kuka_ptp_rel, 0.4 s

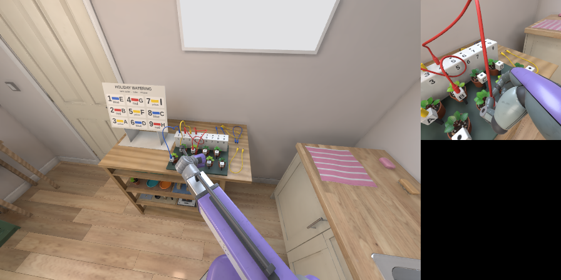R joints -53 86 66 -43 -62 131, 546 462 1010, 43 52 -74, 66 -74 -14, 0, tips 22 39 101, 19 59 103, 6 36 87, -9 31 78, -18 32 70. Torso joints 701. Base. Head 18 43. Camera 32 197 1687, 70 23 -68, 31 -95 0

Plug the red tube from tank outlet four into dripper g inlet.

PTP_REL {A1 -0.02, A2 -0.17, A3 -0.1, A4 -0.08, A5 0.11, A6 0.16}
SET_thumb({thumb_x 1.4, thumb_y 4.7, thumb_z -2.7})
SET_index({index_x 1.6, index_y -5.3, index_z -3.0})
SET_middle({middle_x 0.1, middle_y -2.7, middle_z -5.3})
SET_ring({ring_x 0.1, ring_y -1.3, ring_z -4.6})
SET_little({little_x 0.7, little_y -1.6, little_z -6.1})
